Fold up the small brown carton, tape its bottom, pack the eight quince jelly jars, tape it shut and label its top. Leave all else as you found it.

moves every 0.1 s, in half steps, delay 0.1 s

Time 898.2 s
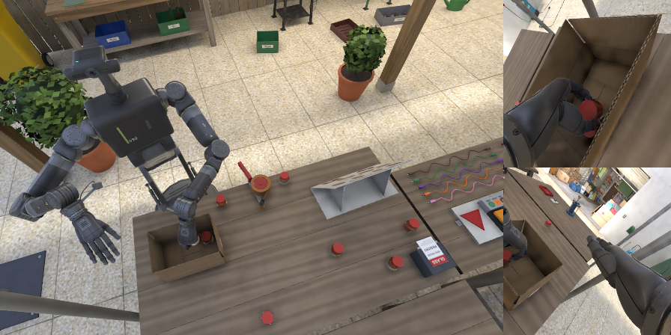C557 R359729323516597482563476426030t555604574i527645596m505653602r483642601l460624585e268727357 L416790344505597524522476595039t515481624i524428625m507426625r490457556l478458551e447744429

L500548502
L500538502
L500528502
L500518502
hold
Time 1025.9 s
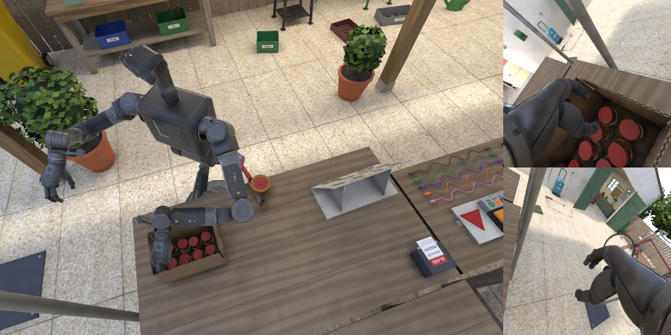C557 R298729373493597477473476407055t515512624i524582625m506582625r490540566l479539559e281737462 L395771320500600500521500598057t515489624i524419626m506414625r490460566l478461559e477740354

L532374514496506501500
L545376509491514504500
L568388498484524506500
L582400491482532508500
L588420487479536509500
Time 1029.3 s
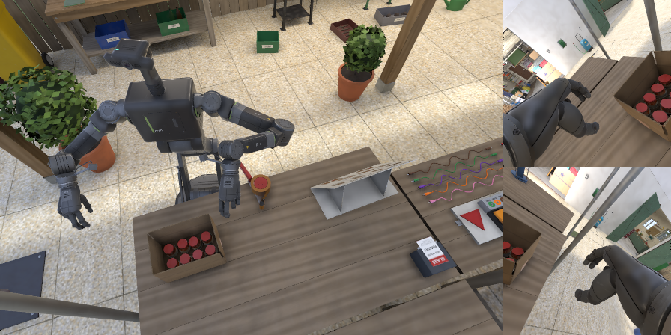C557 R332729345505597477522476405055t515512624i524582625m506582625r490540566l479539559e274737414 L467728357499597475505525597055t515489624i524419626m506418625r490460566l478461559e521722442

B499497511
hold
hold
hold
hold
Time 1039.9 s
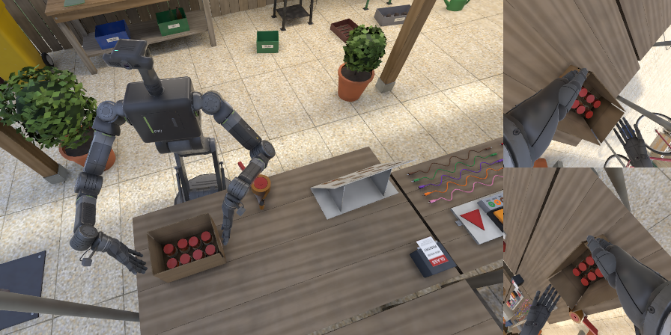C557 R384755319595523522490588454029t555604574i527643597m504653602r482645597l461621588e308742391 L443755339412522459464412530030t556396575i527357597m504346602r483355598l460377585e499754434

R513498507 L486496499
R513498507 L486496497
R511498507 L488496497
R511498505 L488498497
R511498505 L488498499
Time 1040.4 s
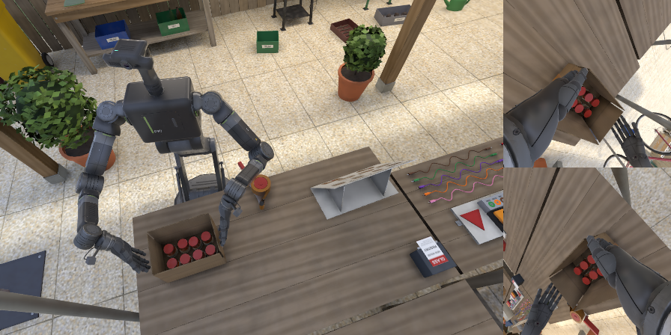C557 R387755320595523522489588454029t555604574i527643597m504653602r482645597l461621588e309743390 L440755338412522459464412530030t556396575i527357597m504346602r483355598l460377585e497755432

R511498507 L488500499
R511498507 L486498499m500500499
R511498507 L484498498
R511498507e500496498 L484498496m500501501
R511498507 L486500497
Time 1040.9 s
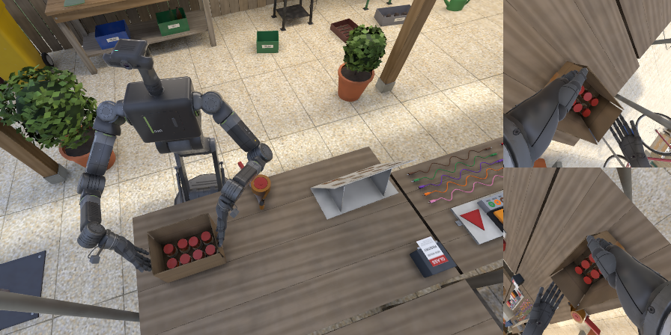C557 R390755321595523521489588453030t555604574i527643597m504654601r482645597l461621588e310743390 L437755337412523459463412530031t556396575i527357597m505345599r483355597l460377585e496755431

R511500507 L486500499m499501502
R513500505 L486500499m499503504
R513500505500500498500r500499501 L486500499
R511500505 L486500497r499501501
Rm500498503r500499502
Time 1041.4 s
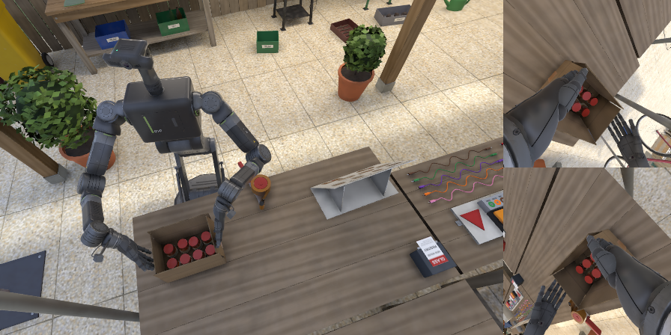C557 R392755322595523521489588453030t555604574i527643597m504655600r482645597l461621588e311743390 L435755336412523459463412530031t556396575i527357597m505344599r483355597l460377585e494755429

L492498500m499504504
Rm500497504 L494498501m499504505
Rm500498503r500499501 Lm499505506
Rm500497503 Lm499506506r500502502
R503498505 Lm500505506
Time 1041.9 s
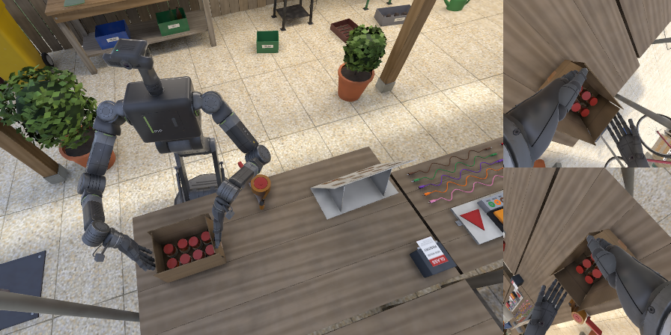C557 R393755322595524521488588453030t555604574i527643597m504655601r482645598l461621588e311743390 L434755336412524459462412529031t556396575i527357597m504345600r482355597l460377585e494755429

R505500505m500496504 L492500500m500506506
R515504508m500497503 L482502498m500506507
R526510512m500497504 L470510495r500501502
R537520515m500497504 L459518490497502503500r500501502
R541532516 L455530489m499506507
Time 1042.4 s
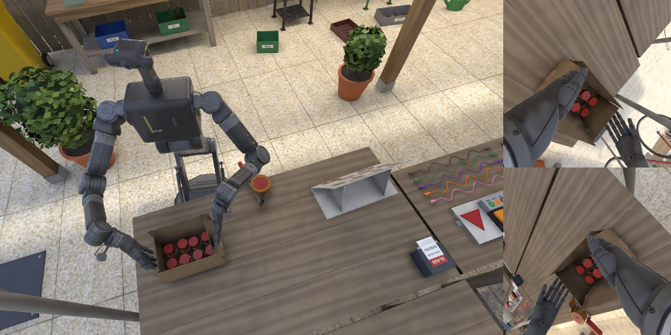C557 R395756323595524521488587453030t555604574i527643597m505654601r483645597l460621587e312744390 L431757335412524459462412530030t556396575i527357597m505346601r482355598l460377585e491756428

R539544516m499497503 L455542489r500501500
R534552514 L464548489m499506506
R524552510 L471548493m499505505r500499499
R515546506r500501499l500500499 L480542497
R509536504 L488536499m499501500
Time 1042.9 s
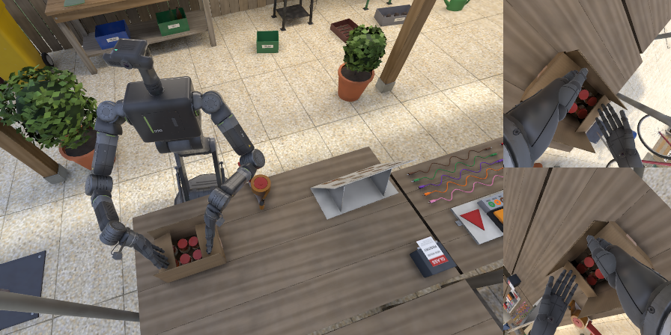C557 R403766326595524521488588453029t555604574i527643597m504652604r482644598l460622587e317749392 L423766332412524459462413531028t556396575i527357597m504351606r483355598l460377585e486761427

R505526503m500501498 L494526501m500496496r499500500
Rm500502498l500500499 L498516501
Rl499503496 Lm501497497r498499499
R499502504
Rr498501499 Lm500499499r497499498
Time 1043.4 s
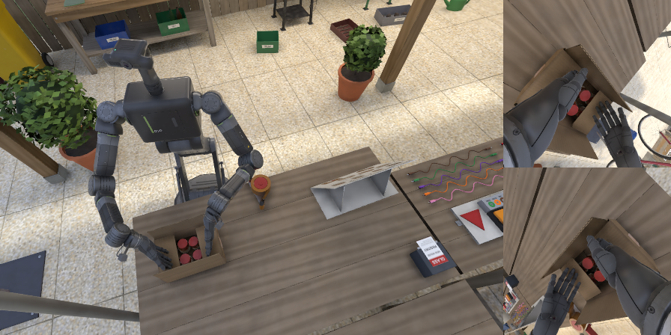C557 R404770326595523521489588453029t555604574i527643597m504653602r483645598l461619590e317751393 L422771332412523459463412531029t556396575i527357597m504347603r484355598l460377585e485762428

hold
R496486501m500500499r497501499 L505484505e511490498
R490464500r497500499 L511460507r498498497
R477434494r497499500 L522428510r498498496
R465414491m500501500 L534408514r499497495
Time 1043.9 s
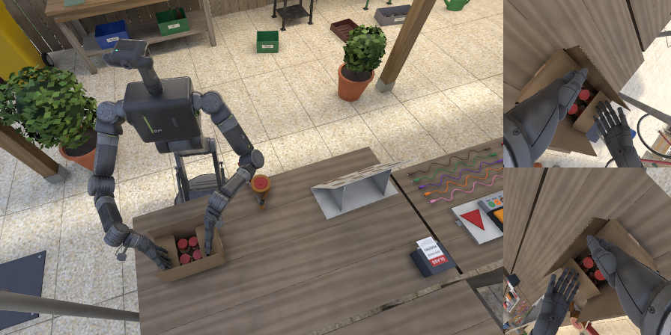C557 R403766326595523521489588453029t555604574i527643597m504653602r483644599l460620589e316748392 L423766332412522459463412531029t556396575i527357597m505348603r481357600l460377585e488759427

R467394492498498500500r498501498 L530390512497506497500m499499498r501497496
R476386498496496501500r501501499 L515382506493512494500m500500499
R476408515483480502500 L501410496481530487500
R466452531468462506500e468474496 L492462490468548480500
R457494541454448509500m500500499 L487504486461560474500
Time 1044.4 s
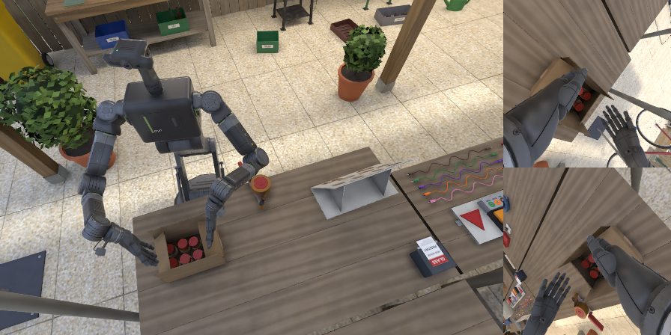C557 R396744326593526527492584447030t555604574i527643597m504654602r482645597l460620588e311739388 L428743333408525469463417543030t556396575i527357597m504347601r482357600l460377585e492749421

R455508542450444510500 L485514486458562471500m500500501
R456516547451442508500m500500499 L485514486458564471500
R456518547451444508500 L484516488458564471500
R458518547450444510500m500500501 L484516488458562471500
R457516549450444510500 L482516489456562471500
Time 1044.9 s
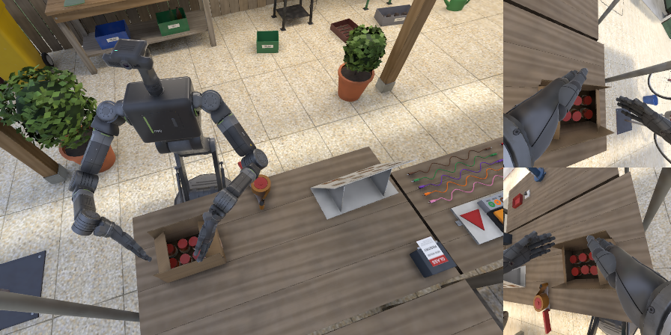C557 R384748337571550550519555419030t555604574i527643597m504654601r482645597l460621588e301741393 L424747331410543508482447583030t556396575i527357597m504347602r482357600l460377585e489746415

R459516550450444510500 L482514489456562471500
R457516551450444510500 L482514491458564471500
R457516551450442510500m500500499 L482514491456564471500
R457516551452444511500 L481514493458562471500
R458518554450444510500m500500499 L481516493456562471500
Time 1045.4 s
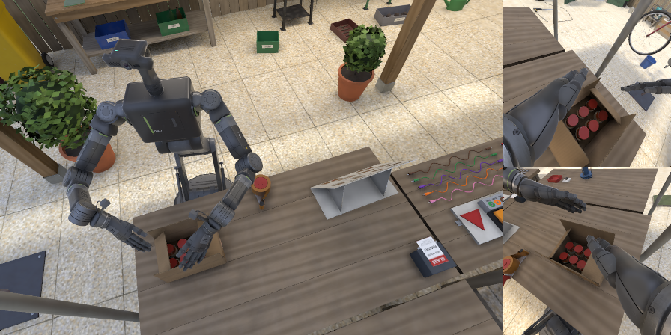C557 R373753349539577550555523420029t555604574i527643597m504653602r482645597l460621588e291742399 L421753329435570530523481595030t556396575i527357597m504347602r482357600l460377585e482741407

R458518554450444510500 L481516495456564471500
R458518554452444511500 L481516495458564471500
R458518555452444511500 L481514495458562471500
R458520555451444508500 L480516497458562471500
R460522556453444509500 L482516500458562471500
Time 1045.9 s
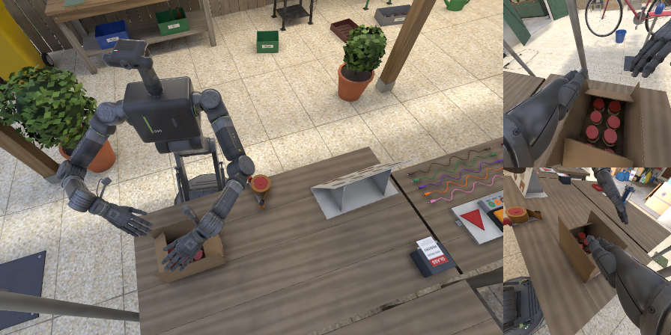C557 R361759361513596524587501450030t555604574i527643597m504653601r482645597l460621588e279742410 L417758327471592526568501573030t556396575i527357597m504347602r482357600l460377585e474735400

R475542553459452508500 L484516500459558474500
R499570547467462508500 L488514499464552477500
R522584534483478504500 L490512500474540481500
R534582523493490502500 L494508499479530487500
R532566514 L498504501487518493500
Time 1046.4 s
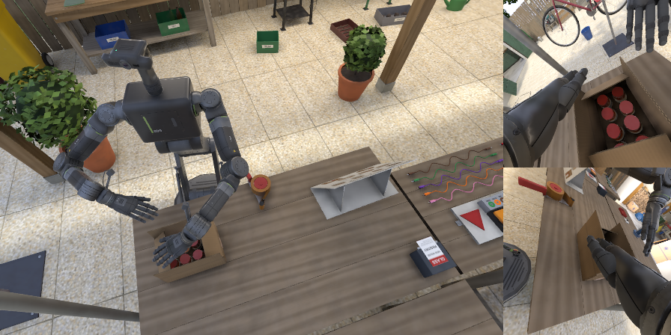C557 R358774371504600500598496480030t555604574i527643597m504653601r482645597l460621588e275746420 L414762325498600504593501537030t556396575i527357597m504347602r482357600l460377585e469733398

R526548511
R517528506
L501498504
R501500502
hold
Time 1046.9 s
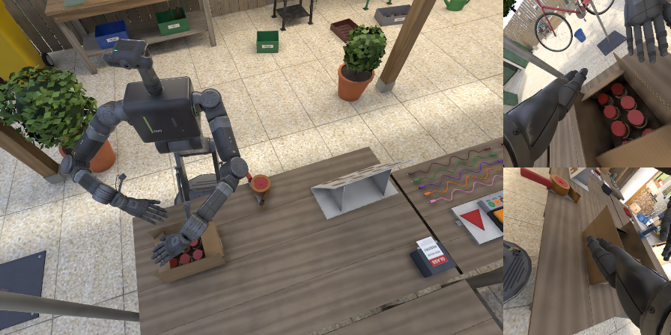C557 R363783373503600500598497481030t555604574i527643597m504653601r482645597l460621588e277750421 L414763325500600500595500532030t556396575i527357597m504347602r482357600l460377585e469733398

hold
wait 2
R504498501 L503498503
hold
hold
Rl500500499
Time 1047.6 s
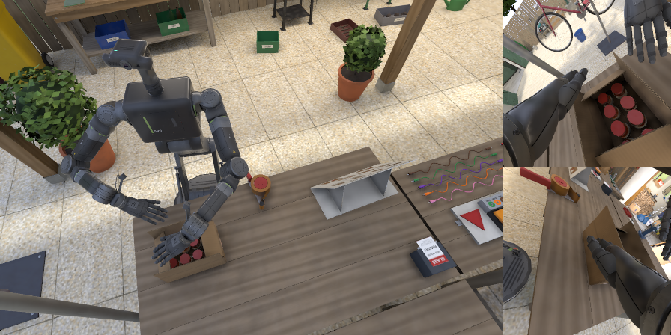C557 R363783372503600500598497481030t555604574i527643597m504653601r482645597l460621587e277750420 L414763325500600500595500532030t556396575i527357597m504347602r482357600l460377585e469733398

hold
hold
Rl500503496 Lt501500500r500498498
Lt518513505i498502502m500502501
Lt530543520i496507506m500507504r502503502l501500500
Lt517576535i495509507m500512504r503505503l504499499
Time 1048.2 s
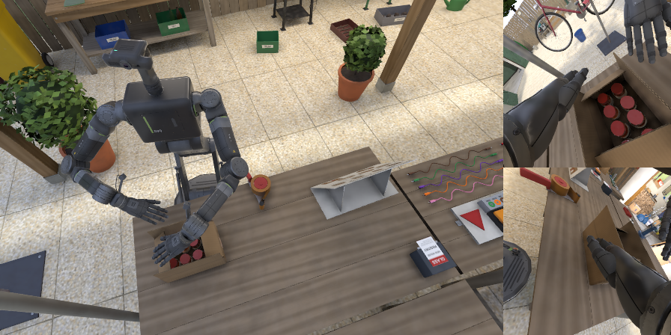C557 R363783372503600500598497481030t555604574i527643597m504653601r482645597l461620588e277750420 L414763325500600500595500532035t566403577i526358598m504348604r482356599l460377585e469733398

Lt479598536i496509507m500515504r504511505l507498499
Lt437596514i498507504m500515501r503509502l508498498
Lt440564497r502506501
Lt464532490i500502501
Lt487513492
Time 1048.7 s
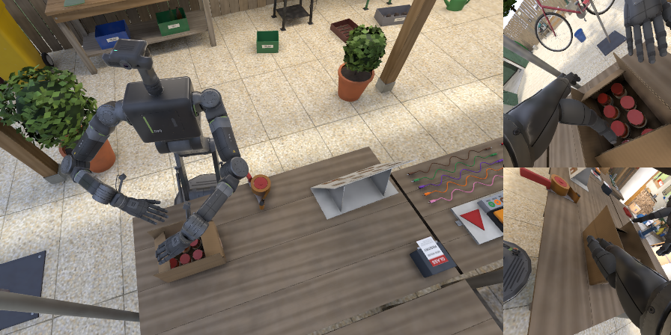C557 R363783372503600500598497481030t555604574i527643597m504653601r482645597l461621588e277750420 L414763325500600500595500532096t523529612i521370607m504370608r487369604l468375583e469733398

Rl499502497 Lt499506495
Lt496502497
L501508502t498500498
L501524502t498500499
L501546502e501514506
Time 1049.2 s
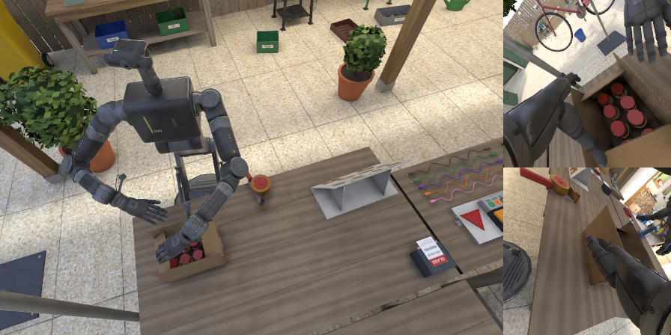C557 R363783372503600500598497481030t555604574i527643597m504653601r482645597l461620588e277750420 L414764325500600500595500532096t515536606i521370607m504370608r487369604l469375583e469734398

L502560500
L504572501
L501576502
L501580502
L501580502
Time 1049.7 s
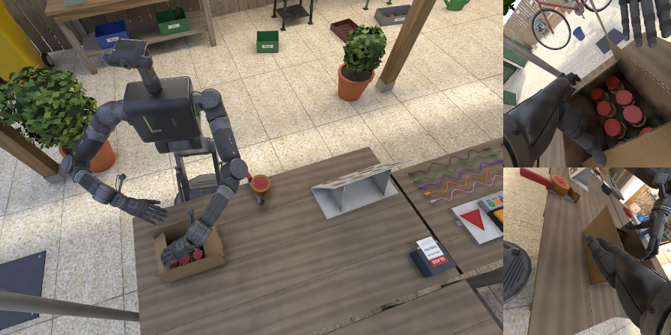C557 R363783372503600500598497481030t555604574i527643597m504653601r482645597l460620588e277750420 L414780325500600501595500532096t515536606i521370607m504370608r487369604l469375583e468740401

L501572502
L501564502
L501552502
L503542503m499501501
L503526503t499499501
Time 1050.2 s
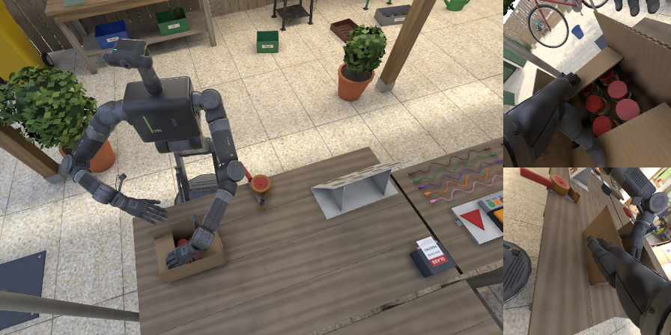C557 R363783373503600500598497481030t555604574i527643597m504653601r482645597l460621588e277750420 L414795325499600500595501532096t515537606i521370607m504369607r487369604l469375583e464745402

L503516503m499501502
L503508503500500498500
hold
L503504503m499502502
hold
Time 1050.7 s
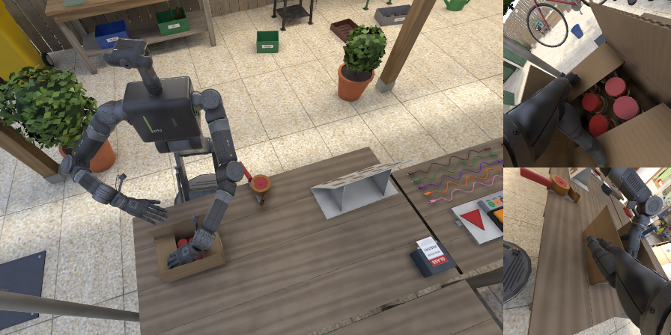C557 R363783373503600500598497481030t555604574i527643597m504653601r482645597l460621588e277750420 L414798325500600500595500532096t515536606i521370607m504369608r487369604l469375583e464746402

R504498499
R512496493
R519492482
R526490469 Lm499503502
R528490460
R526492453
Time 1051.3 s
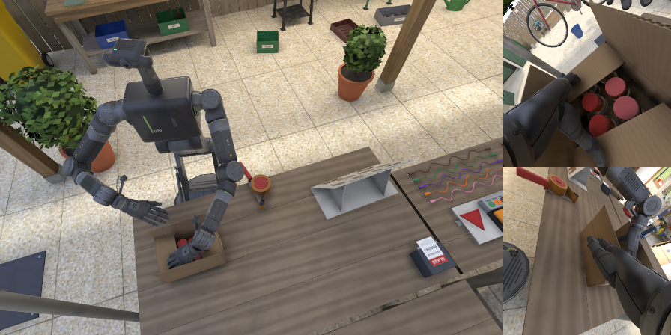C557 R366782368503600500598497481030t555604574i527643597m504653601r482645597l460621588e282751415 L414798325500600500595500532096t515536606i521370607m504369608r487369604l469375583e464746402

R523494448
R522500444l499503496
R522506446l497504495 Lt500499501
R520512451498502500500l495504494 Lm500503502
R516516459r499500500l495504494 Lm500504502
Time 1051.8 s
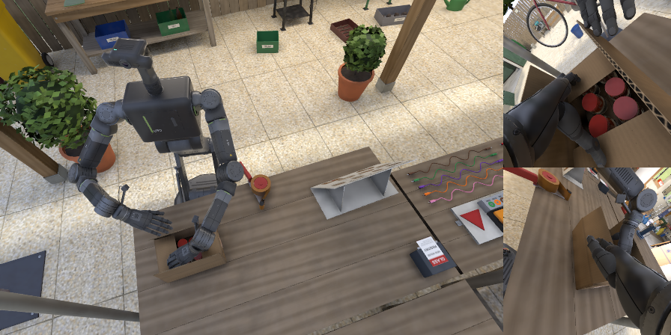C557 R371782356503600500598497481030t555604574i527643597m504653601r484644598l464621588e291752407 L414798325500600500595500532096t515536606i521370607m503369608r487369604l469375583e464746402

R512516470l495502495
R507512479l496502495
Rr495501499l497502495
Rr495501499l498502495
Rr494501499l501500499
